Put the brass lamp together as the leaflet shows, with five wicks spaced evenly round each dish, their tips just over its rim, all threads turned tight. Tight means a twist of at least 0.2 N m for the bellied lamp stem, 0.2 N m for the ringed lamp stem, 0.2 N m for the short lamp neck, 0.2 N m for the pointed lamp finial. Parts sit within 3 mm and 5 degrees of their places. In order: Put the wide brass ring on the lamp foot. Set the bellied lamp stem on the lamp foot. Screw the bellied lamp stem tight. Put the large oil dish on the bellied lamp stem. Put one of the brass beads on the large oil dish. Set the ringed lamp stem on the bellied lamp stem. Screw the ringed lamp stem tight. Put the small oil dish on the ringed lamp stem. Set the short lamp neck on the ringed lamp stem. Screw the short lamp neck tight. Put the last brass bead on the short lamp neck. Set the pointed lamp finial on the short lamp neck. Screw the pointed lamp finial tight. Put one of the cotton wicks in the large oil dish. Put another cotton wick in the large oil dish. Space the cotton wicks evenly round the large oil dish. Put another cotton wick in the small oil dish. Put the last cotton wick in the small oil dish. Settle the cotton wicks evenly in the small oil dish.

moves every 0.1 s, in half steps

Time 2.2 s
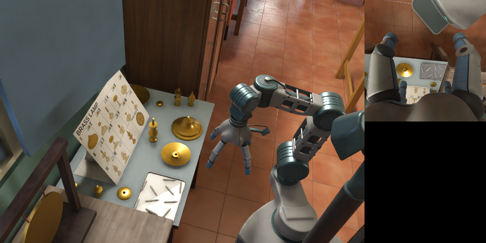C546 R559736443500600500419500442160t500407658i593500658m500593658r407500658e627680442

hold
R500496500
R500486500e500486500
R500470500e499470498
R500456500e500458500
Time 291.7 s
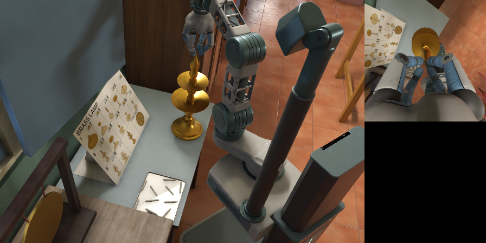C546 R528689532500600500587500451020t500481657i519500658m500520657r480500657e558647471

R451530477493452495500t500502499i495500498m500496499r504500499
R434554470491436495500t500508496i487500493m500488494r513500494
R425568466489428496500t500503499i495500498m500497499r504500499
R423570462487424497500t500506498i491500496m500491496r509500496
R427570460486424498500t500509495i486500492m500486492r513500492
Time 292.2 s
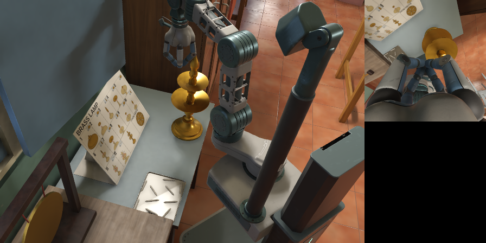C546 R511703524507600493600494507007t500487655i511500654m500513655r488500655e552648473

R433572459487426500500t500496502i506500503m500504503r495500503
R444574454483426502500e432516476
R455574449480426501500e432518471
R464578440479426502500
R475576441477428503500
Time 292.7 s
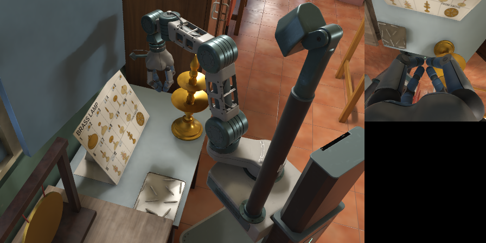C546 R496723510515597484572501570014t500483657i516500657m500516657r484500657e537652470

R488578439474430506500
R492580430470430508500
R498582428469432509500
R501582430467434510500
R505580428466434512500
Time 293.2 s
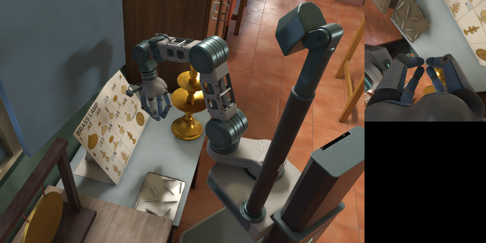C546 R495745491525592470515527595015t500483657i516500657m500517657r484500657e531654472

R507580428464434513500
R509580428463434516500
R512578429461436519500
R518576429459436520500
R522576427458438523500
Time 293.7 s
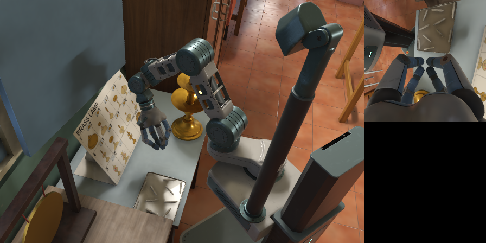C546 R498766471534583457454555570015t500483657i516500657m500517657r484500657e520661477

R523578429457440526500
R523576429455440527500
R524574430454442529500
R523572433456448528500
R518558451468462520500
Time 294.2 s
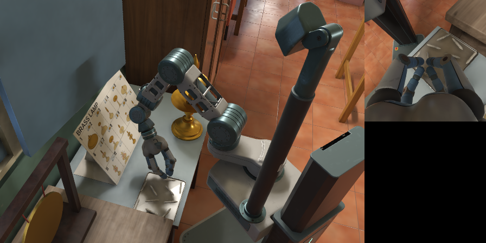C546 R505786452543572445418556509015t500483657i516500657m500517657r484500657e506676482

R510542471480478514500
R505522487
R501506497497498504500
hold
hold
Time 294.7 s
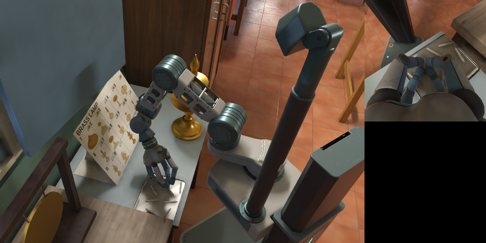C546 R506792448544569443414551495015t500483657i516500657m500517657r484500657e503681482

R501500502
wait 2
R500500500
R500502500
R500516500
R500528500
R500528500500498500500
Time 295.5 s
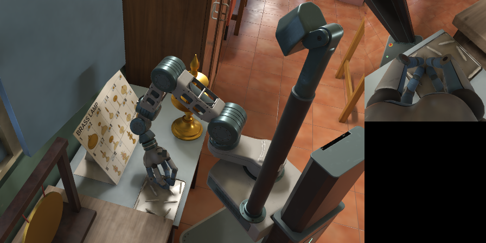C546 R506795448544569443414551496015t500483657i516500657m500517657r484500657e502684483

R502520499
hold
R500504500
Rr497500501
Rm500503501
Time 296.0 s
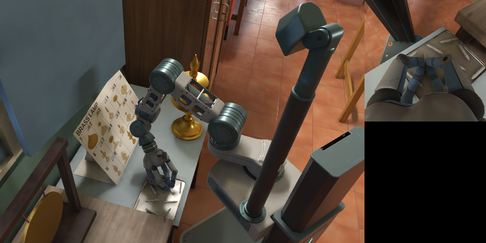C546 R506798448544570444414551495013t500483657i516500657m500515657r486500657e501686483

Rm500495500r505500500
Rm500489494r511500494
hold
Rm500493495r507500495
Rm499496498r504501498
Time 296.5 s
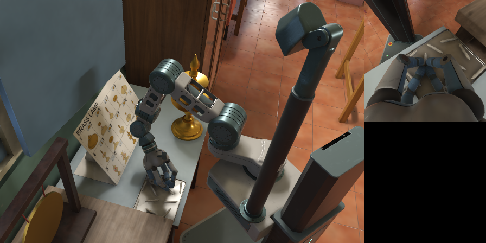C546 R506798448544570444414551495009t500483657i516500657m500511655r490500655e500686483

hold
hold
Rm500497498
hold
hold
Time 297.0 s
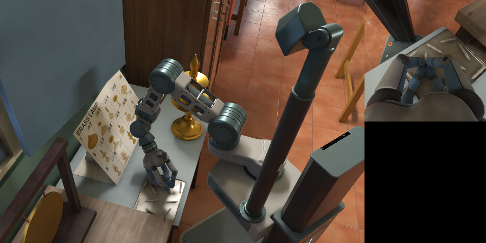C546 R506798448544570443414551495009t500483657i516500657m500511655r490500655e500686483

R499482507503500501500
R495464521
R486454549506500504500
R478452573510502506500
R476450588512502507500
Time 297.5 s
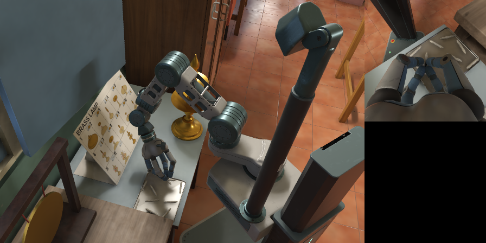C546 R503789457542574447412548498009t500483657i516500657m500511655r490500655e506678485

R476448592513500509500
R477448594516500510500
R477450594517498512500
R482452594518498514500
R483452596520498513500
